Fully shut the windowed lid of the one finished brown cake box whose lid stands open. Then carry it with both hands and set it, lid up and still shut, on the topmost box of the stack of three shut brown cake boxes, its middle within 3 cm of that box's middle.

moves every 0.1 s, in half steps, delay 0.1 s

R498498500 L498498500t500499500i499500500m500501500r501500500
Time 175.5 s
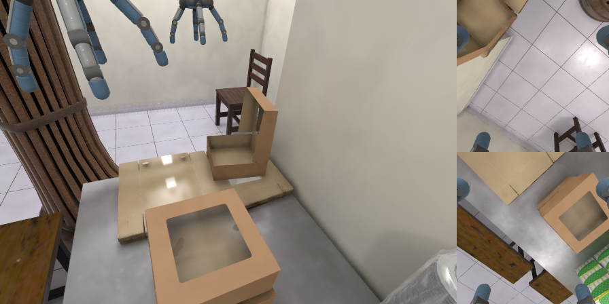C536 R447529354514599502542496409195t500390679i609500679m500609679r391500679e339487330 L476541511508599490403506477195t500610679i610500679m500390679r390500679e437483616

L509504493498496500500t500494500i494500500m500506500r506500500
L528512479496488498500t500488500i488500500m500512500r512500500
L549520465494480499500t500489500i488500500m500512500r512500500
R498500500 L565528453492476497500t500492500i496500500m500504500r504500500
L573532448492474497500t500498500
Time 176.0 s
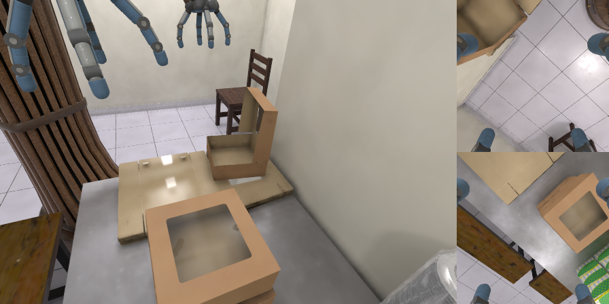C536 R447529354514599501542496409195t500390679i609500679m500609679r391500679e339487330 L482543507509599488405505468177t500598679i598500679m500402679r402500679e440485613

L573532448492472497500t500499502i489500502m500511502r512500502
L573532448491472495500t500504500i498500500m500502500r502500500
L571534450489472495500t500500499
L571534450489472495500t500489500i488500501m500512501r512500501
L571536450489472495500t500498499i501500499m500499499r499500499
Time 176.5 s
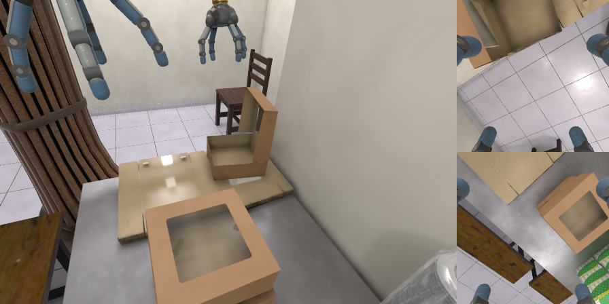C536 R447529354514599502542496409195t500390679i609500679m500609679r391500679e339487330 L505554491515598483418502443171t500596679i594500680m500406680r406500680e449491599

L573538448489472495500t500495500i492500500m500508500r507500500
L573540448491472495500t500504499i507500498m500493498r493500498
Re510502503 L569544451491472495500e525540435
L567546453489472495500r494500499
R496498502 L554548462491478495500i503500500m500497500r497500500
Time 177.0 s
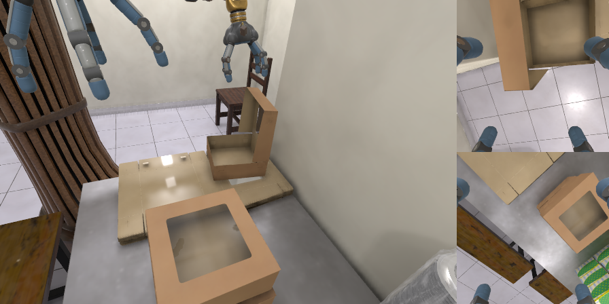C536 R447529354514599501542496409195t500390679i609500679m500609679r391500679e339487330 L525565477521596480436499423167t500594679i593500679m500407679r407500679e457499583

L537544474
L519530486
hold
L498500502
hold
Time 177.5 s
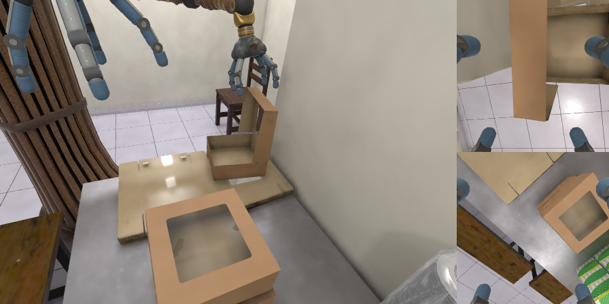C536 R447529354514599502542496409195t500390679i609500679m500609679r391500679e339487330 L533573472524595480442498419170t500594679i595500679m500405679r405500679e459505575

hold
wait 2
L496496502
L496496502
hold
hold
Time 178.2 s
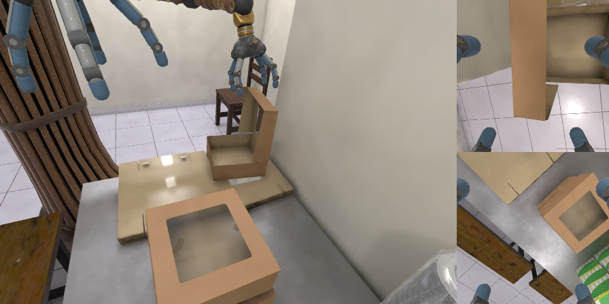C536 R447529354514599502542496409195t500390679i609500679m500609679r391500679e339487330 L533573472525595480442498419170t500594679i595500679m500405679r405500679e459505575

R498498502 L498504502
R503500508t500506500i494500500m500494500r506500500 L498526502
R508502517502502498500t500512500i489500500m500489500r511500500 L500552502
R515510525504504496500t500511500i489500500m500489500r511500500 L500564502
R519516530503504494500t500508500i489500500m500489500r511500500 L494560501500500500500
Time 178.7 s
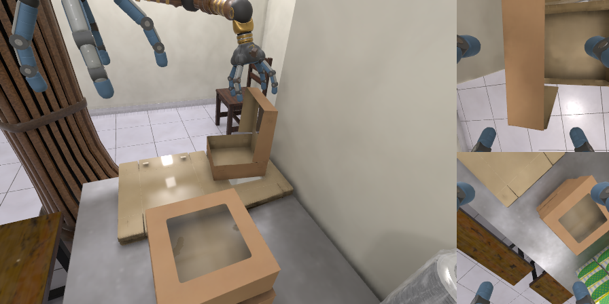C536 R449530356515599502541496409181t500400679i600500679m500600679r400500679e340487330 L533581472525595480442498419170t500594679i595500679m500405679r405500679e459508575

R520522534503504494500t500505500i489500500m500489500r511500500 L465544496
R522526536503506494500t500505500i489500500m500489500r511500500e519518506 L434524489
R520528536505506493500t500506500i489500500m500489500r511500500 L414516487
R520526536505504493500t500507500i489500500m500489500r511500500 L406522486
R522530534505504493500t500508500i496500500m500496500r504500500 L406532484
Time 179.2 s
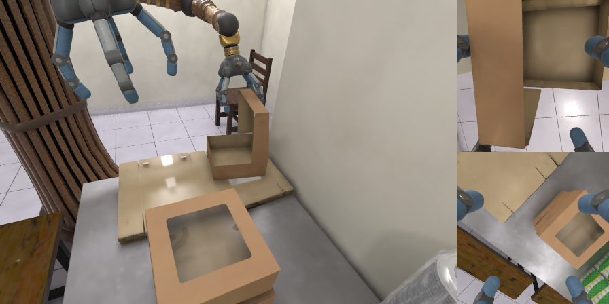C536 R455537365520598505536498407154t500410679i584500679m500584679r416500679e343492331 L519591469525595480442498419170t500594679i595500679m500405679r405500679e457514578

R524534534505506491500t500508500i496500500m500496500r504500500 L406544482e494538499
R524534534505506491500t500509500 L410556483
R522532534503506494500t500503500i489500500m500489500r511500500 L414564485
R520532534503506494500t500498500i499500500m500499500r501500500 L422572488
R520534534505504491500t500498500i499500500m500499500r501500500 L430580489
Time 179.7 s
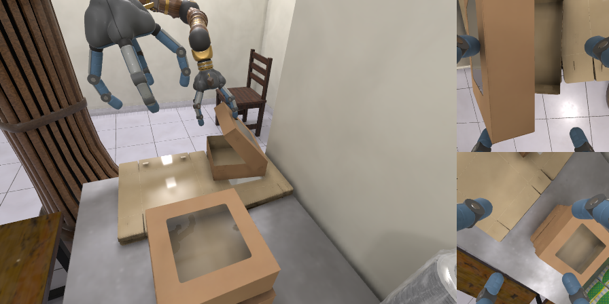C536 R462546374526596508531499405134t500421679i574500679m500574679r426500679e347500333 L495606464525595480442498419170t500594679i595500679m500405679r405500679e455523580

R520534534505504491500t500503500i504500500m500504500r496500500e515530508 L441588490
R519534532505506493500e515524508 L451590491
R519534532505506493500 L465586494
R519534530505506493500 L476578499
R519532528503504494500 L486562499
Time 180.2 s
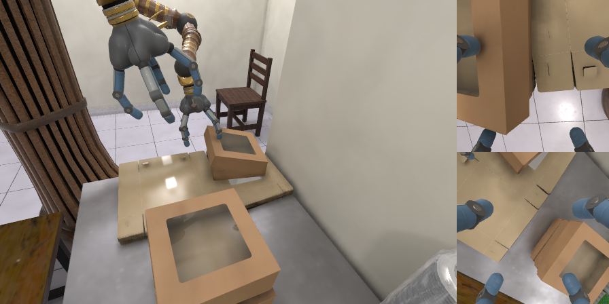C536 R469556383533594511526503403135t500422679i577500679m500577679r423500679e350508334 L482630462525595480442498419170t500594679i595500679m500405679r405500679e452537577

R517528526503504494500 L492548501
R510520523 L496532500
R506514515502502496500 L498520502
R503506508 L498508502i499500500
hold
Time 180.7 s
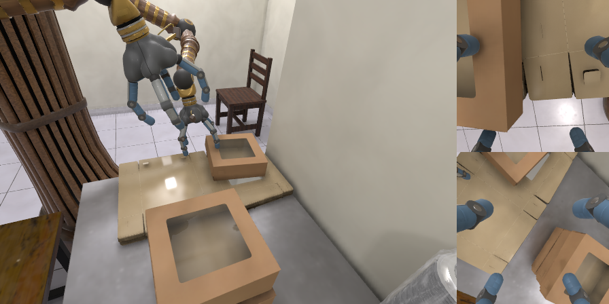C536 R473563389537592512523504403135t500423679i577500679m500577679r423500679e353514336 L481640462525594479441498419170t500594679i597500678m500405679r405500679e450543576

Li497500501
Li496500501
hold
Li495500501
R496496502
Li494500502
hold
Li494500502
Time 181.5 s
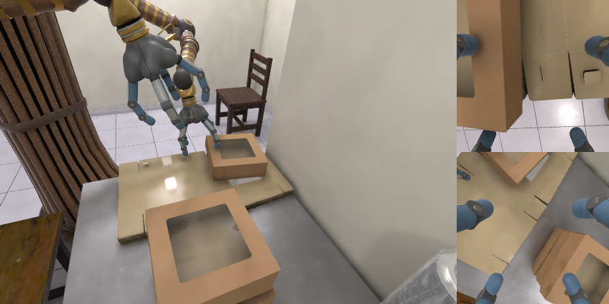C536 R473562389537592512523504403135t500423679i577500679m500577679r423500679e353515336 L481640462526594479441498419170t500595679i597500678m500405679r405500679e449544576

Li493500502
hold
R503504510502502498500 L500492504498502504500t500495500i492500501m500506500r506500500
R515516527504504496500e519512512 L507474511492508505500t500489500i488500500m500511500r511500500
R527532543505506493500e528524519 L520456518486514503500i488500500m500511500r511500500
R536548555505508491500e531540525 L537444524478516504500t500499501i497500501m500505501r505500501
R538560558507508489500e527554527 L549444527474518505500t500491501i484500501m500517501r517500501
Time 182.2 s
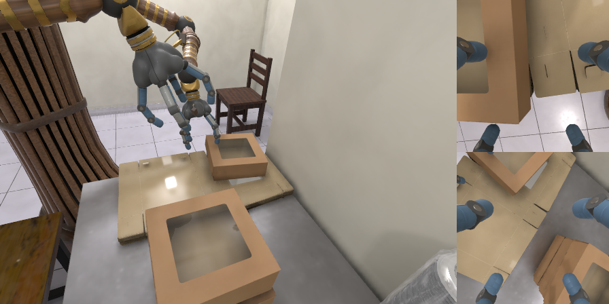C536 R477568395541590514520506402135t500423679i577500679m500577679r423500679e355517338 L484634464522593470436491424150t500585679i585500679m500415679r415500679e448541582

R538566556507508487500e523558530 L557450528474520505500t500502500i498500500m500501500r501500500e482480556
R536568553507510487500e521560532 L563456528474520503500t500500499
R533570551509510487500e520562534 L569464525472520503500t500502499
R533572551509510487500e518566536 L573470523472520503500
R533572549507508487500e516566539 L575474522474520503500
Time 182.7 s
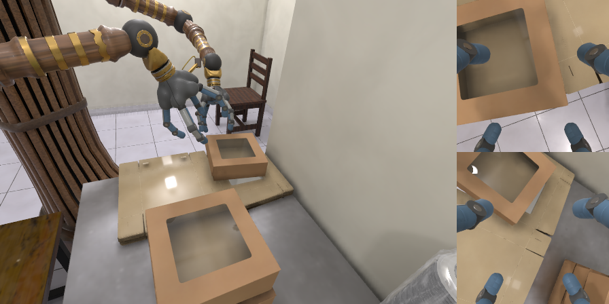C536 R488586410551585516512512401135t500423679i577500679m500577679r423500679e361532346 L501622470511583445424472442147t500584679i582500679m500418679r418500679e444536597

R531574549507508487500e514566541 L575480522474520503500
R529576547509510487500e511566543 L575484520472520501500
R525574544507510487500e509564543 L570490517474518501500
R520570538507508489500e505560544 L568496513476516502500
R518566534505506491500e504554542 L561500510480516502500
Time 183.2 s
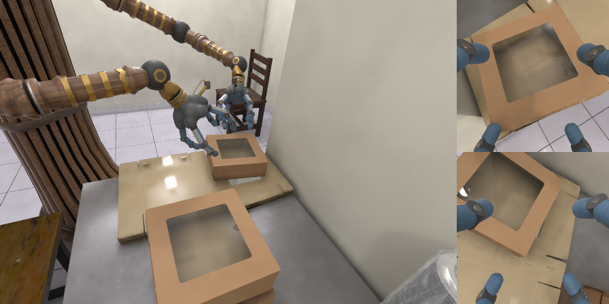C536 R497607423560578517505518402135t500423679i577500679m500577679r423500679e365549357 L521617475497567426416458465147t500584678i583500679m500417679r417500679e441547592

R513558527503504494500e506540536 L549510503488510499500
R506546519e507528527 L534518496
R499522508e504514516 L516510496
R496504502e503504506
Re504500504
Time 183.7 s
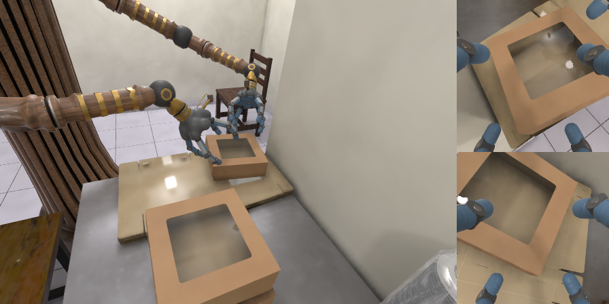C536 R500618429563576517503520402135t500423679i577500679m500577679r423500679e365559364 L532620476492561421415455474147t500584678i583500679m500417679r417500679e446550577

hold
hold
R498500498
R498500496 L498498496
L496496496
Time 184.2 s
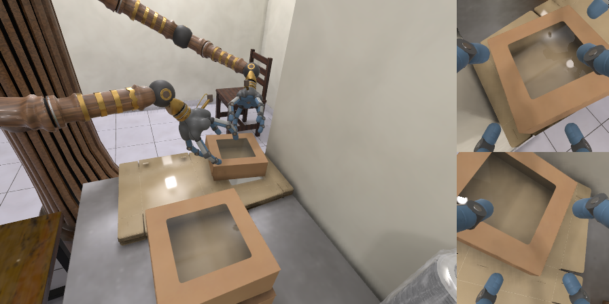C536 R500618429563576517504520402135t500423679i577500679m500577679r423500679e365559364 L532620476492561421415455474147t500584678i583500679m500417679r417500679e446550577

hold
hold
R498502498 L496502500
R496524498 L496524498
R496550498e499518514 L494548497
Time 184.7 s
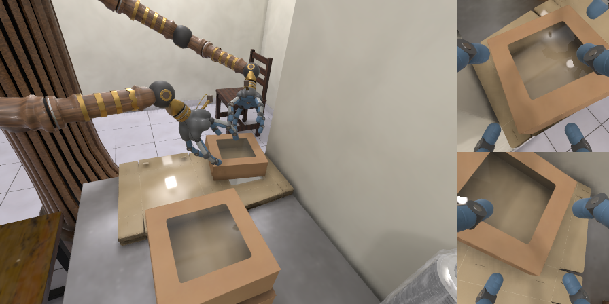C536 R500619428563576517504520402135t500423679i577500679m500577679r423500679e365559364 L531621476492561421415455474147t500584678i583500679m500417679r417500679e446551577

R500560500e502518520 L491560493
R505554506e509518525 L487556487
R510538517e517512528 L482536480500498498500
R513520525e525504528 L475518474
R515504525 L477502476
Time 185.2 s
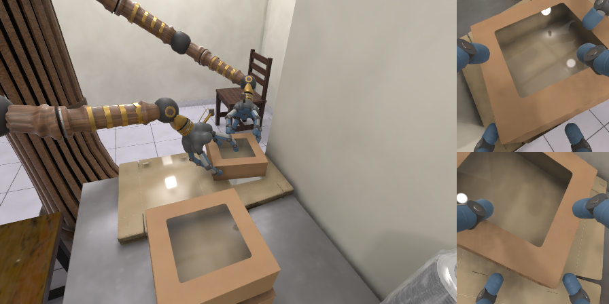C536 R502633431563576518504520402135t500423679i577500679m500577679r423500679e366564369 L529634472493561421415455473147t500584678i583500679m500417679r417500679e444557571

R512498521 L480498480500500500500
L489498487
R500496504r502498500 L491498491
Rm500497500r503497500 Lm500504500
Rm500496500r503496500 Lm500505500r502502500
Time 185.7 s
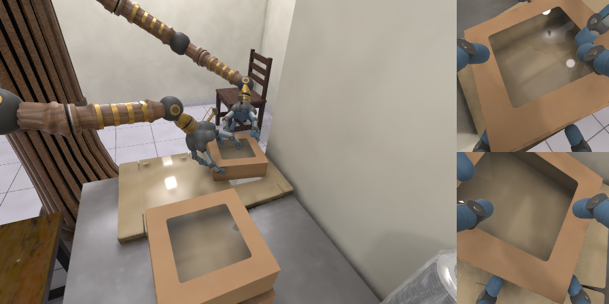C536 R505633434562576517503519402138t500423679i577500679m500580679r420503679e369564373 L526634469493561421414456473151t500584678i583500679m500413678r416498679e443558572

R498494504r504496500 L493494495m500506500
R498480502m501495500r504495500 L493482495m500506501r502503501
R498464500r505495500 L493464491m499507501
R497442492m501494499r505495500e504476481 L492440483m500508501r503503500
R494422481r506495500e503464470 L489422475r504503500
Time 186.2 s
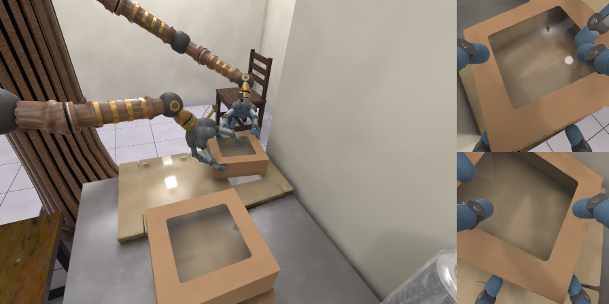C536 R504629434562576517503519402137t500423679i577500679m500579679r420501679e369563372 L526630469494561421415456473150t500583678i583500679m500414678r415499679e443557574

R492408467502498498500e498458460 L486408459498498502500m500509501
R493404454502496498500m500495500r506496500e493454456 L482404448r504503500
R492406441502496500500e489450453 L479404436498498502500m499509501r505503500
R491410433502496500500r506496500e485450453 L478408428498496502500m499510501
R489416429504494498500r506497501e479456456 L476414422
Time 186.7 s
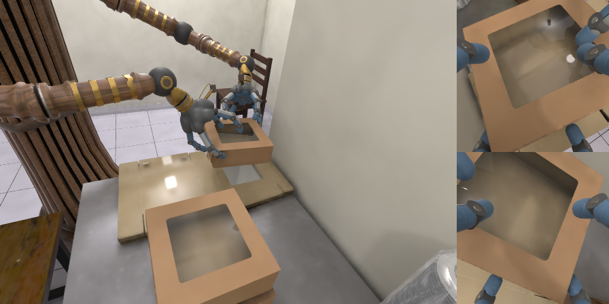C536 R503605421562576518506518402135t500423679i577500679m501578678r421499678e367551360 L524606457496562422415456470149t500583678i583500679m501415679r416500678e447547579

R488418423m499495501r507497501e478456458 L475418416496498500500m499510501r505502501
R487424419502496498500e476458460 L475424410496496500500
R487430415502496498500e474464464 L474430408496496502500m499511501
R487436411502496500500r508497500e472466467 L472434404496496502500r505501501
R486440407502496500500m499494500e473468471 L471440400m498511501
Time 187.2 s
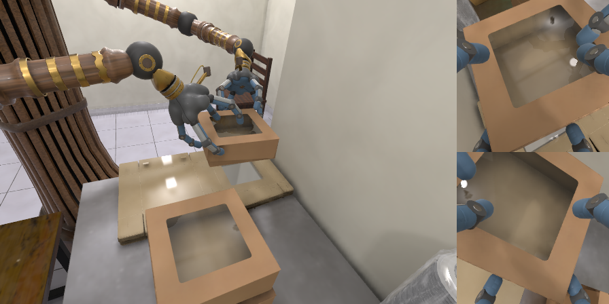C536 R500585398562576521510519402136t500423679i577500679m500578679r421500679e359539347 L520587435499562421417456467148t500583679i583500679m501416679r416501679e454535573

R484446405502496498500e475472474 L471446396498496500500r506501501
R484452403504496498500r508497500e471478477 L471450394
R484458401504496498500e478482482 L471456392496496500500r506500500
R484464401502496498500r509497500e482486486 L471462392496496502500m498512501
R484470401502496498500m499493500e487488489 L470468390496496502500r505499500
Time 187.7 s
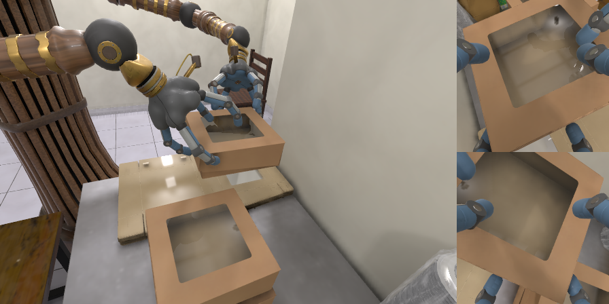C536 R496573371560576524515519403136t500423679i577500679m500578679r421500679e350530339 L514574409502562421418456464148t500583679i583500679m500416679r417501679e460524557

R485474399e491492493 L470474388498496500500
R485480397502498500500e496492496 L470478388498496500500r506499500
R483488397502496500500r509497500e504494500 L470486388496496500500m498513500
R483494397502496498500e506494501 L470492388496496500500
R484498401502498498500e512492503 L471498392496496500500
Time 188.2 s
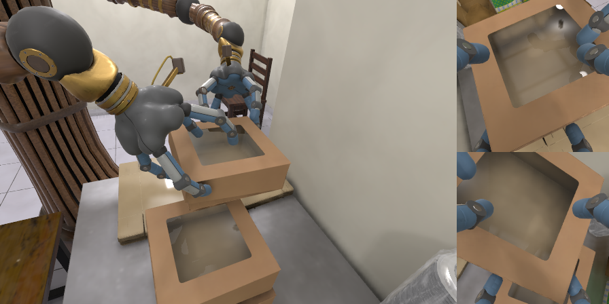C536 R491568341559576526519519404136t500423679i577500679m500578679r422499679e346527336 L509570380504562421419456461148t500583679i583500679m500416679r417501679e461517533

R487500419502498498500r509498501 L474500408496496500500m498513501
R492502445 L479500432r506498501
R498500476m498493501 L484498463m497514501
Rr510498500 L489496489496498500500
R501496512
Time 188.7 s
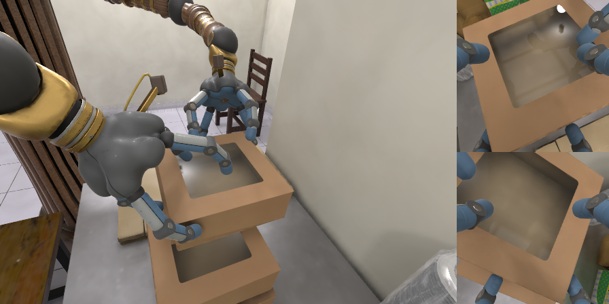C536 R489570323559576528520519404136t500423679i577500679m500578679r421500679e347525336 L505571362506562422420456459148t500583679i583500679m500416679r416500679e457516513

Rm498492500
Rr511497500
Lm497515500
R497498490 L490496477r507498500
R494498464 L485496451
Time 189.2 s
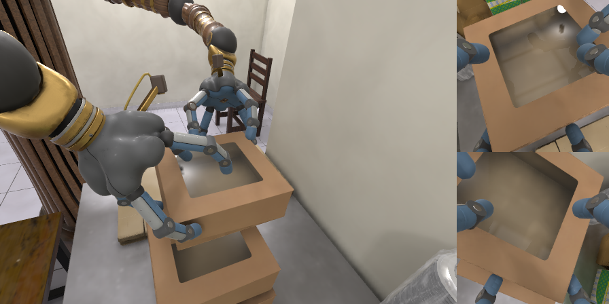C536 R489570323559576527520519404135t500423679i577500679m500577679r422500679e347525336 L505571362507561421421456458147t500583679i583500679m500417679r416500679e457515513

R490504439r511498500 L480504424498500500500
R486514421r512498499 L476514406
R487530433e548490519 L476530420r508498500
R494544464e544496520 L481544450m496514501
R499542492m498493499e534508519 L488540479
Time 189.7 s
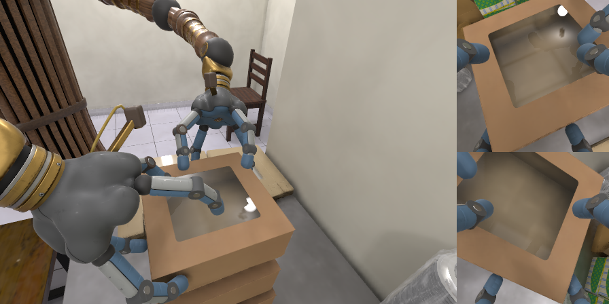C536 R486575304559576528520520404135t500423679i577500679m501578679r422500679e352523338 L502576343506562422421456458147t500583678i583500679m500417679r417500678e448518492

R501528508500500498500 L490530497
R501518514r511498500 L492516501r507498501
R501510512m497493500r511499500 L490510499
R499506508
Lm496515500
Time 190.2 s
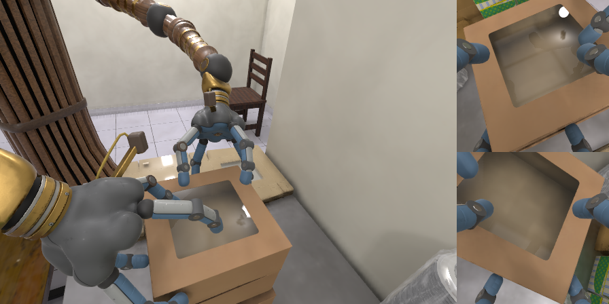C536 R486582303559576528521519404136t500423679i577500679m501578678r423500678e354526340 L502583342507562422420456459147t500583678i583500679m501417679r417500679e443523487

R501498510m496492500
Rr510499500 Lm495515500
R501496510t500498500i502500500m496493501r508499501 Lt500501500i501500499m495514500r505497501
R496494500t500493499i507500499m496499501r501499501 L493494507t500506500i507500499m495507501r499497501
R491488489t500487500i512500500m496506502r494499502 L498490520t500512500i512500500m495500502r491497502
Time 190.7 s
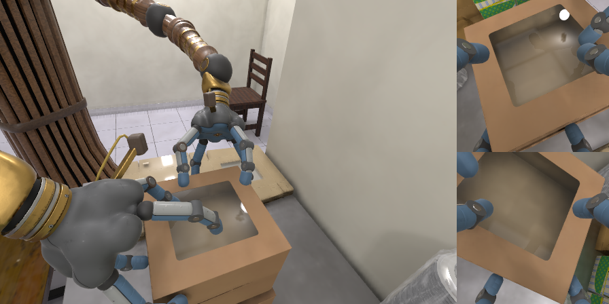C536 R486582303559576528521519404138t500422679i578500679m500579679r423500679e355526340 L502583342506562422420456459147t500584679i583500679m501417679r417500679e443523486

R482472480t500484500i516500500m497515501r486500502 L504470538t500517500i516500500m496490502r483498501
R471450475t500485500i517500500m501521500r478501500 L507446552t500517500i517500500m500478501r479501499
R462426482t500483500i518500500m503522499r477501499 L500424560t500513501i515500500m503476499r482502499
R455414497i515500499m503517498r482501498 L489412564m504483498
R448412507e457472472 L479408567t500503500
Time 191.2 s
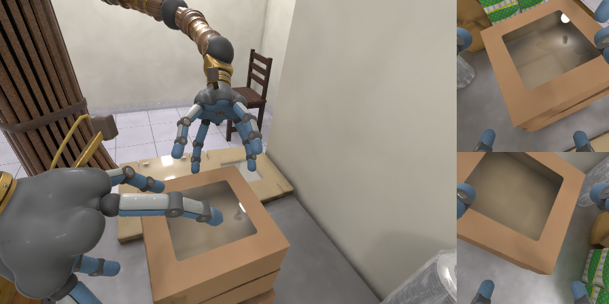C536 R479570297559575528521519404188t500396679i605500679m499604680r397500680e351522337 L503572352507561421421455459193t500608679i608500679m498396681r392499679e452518501

R445414514t500495499i503500500e451472473 L475412567m501497499
R447422516e456476479 L474422563
R454434517t500499500r499500500 L478434555
R469458513 L486456538
R489484509 L494482517
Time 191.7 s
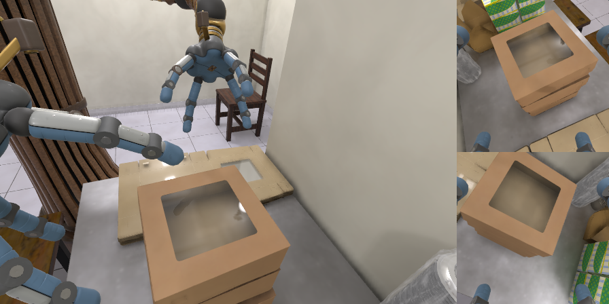C536 R466550300560575527520519404195t500389679i610500679m500609679r390500679e333516329 L497551368507560421421455459195t500610679i610500679m500391679r390500679e461502524

hold
hold
hold
hold
L497494506
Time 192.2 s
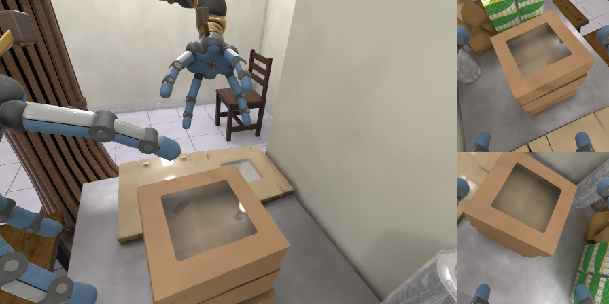C536 R466550300559575528521520404195t500390679i610500679m500609679r390500679e332516329 L497551369506561421421455459195t500610679i610500679m500391679r390500679e461501525

R495494507 L497494508
R497494508 L497494508
hold
R499496506 L498496504
hold
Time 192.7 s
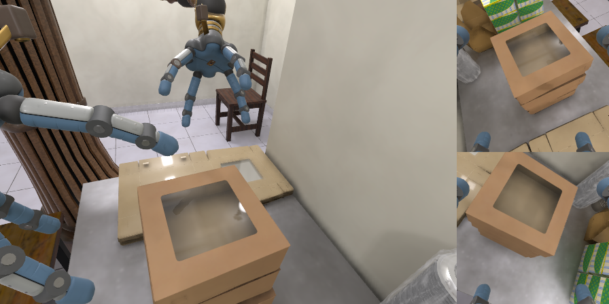C536 R465549301559575528521519404195t500390679i610500679m500609679r390500679e332516328 L496550369506561421421455459195t500610679i610500679m500391679r390500679e462501526

hold
hold
hold
hold
hold
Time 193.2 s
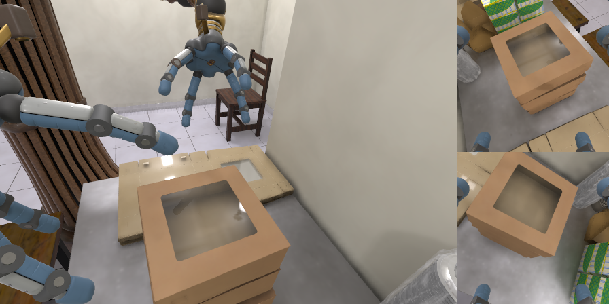C536 R465549301559575528521519404195t500390679i610500679m500609679r390500679e331516328 L496550369506561421421455459195t500610679i610500679m500391679r390500679e462501526

hold
hold
hold
hold
hold
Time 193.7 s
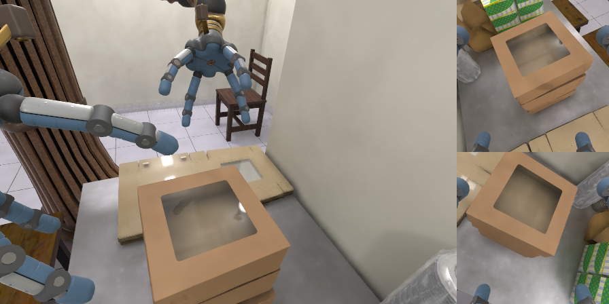C536 R465549301559575528521519404195t500390679i610500679m500609679r390500679e331516328 L496550369506561421421455459195t500610679i610500679m500391679r390500679e462501526

done
